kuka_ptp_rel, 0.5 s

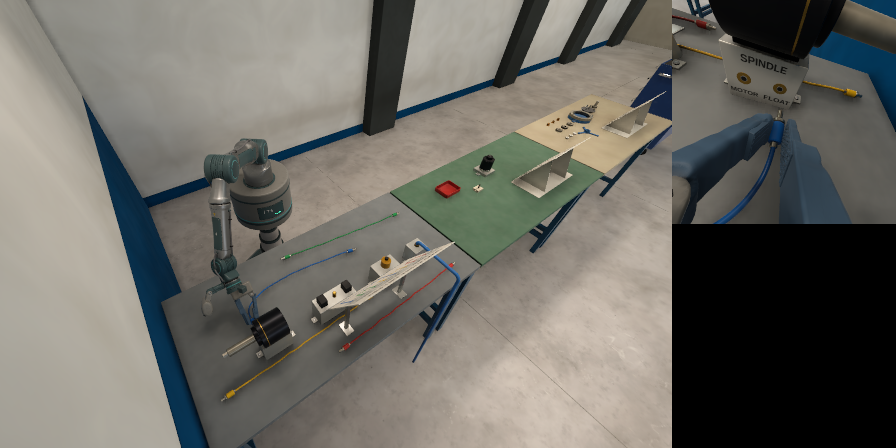R joints 33 61 89 -62 -32 -146, 732 -313 61, 79 5 -61, 7 -100 1, 15. Torso joints 281. Base. Camera 1373 -310 1196, -60 36 -72, 50 87 2

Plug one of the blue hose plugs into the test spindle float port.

PTP_REL {A1 0.04, A2 0.09, A3 -0.09, A4 -0.12, A5 -0.08, A6 0.08}
GRIP(0.0)
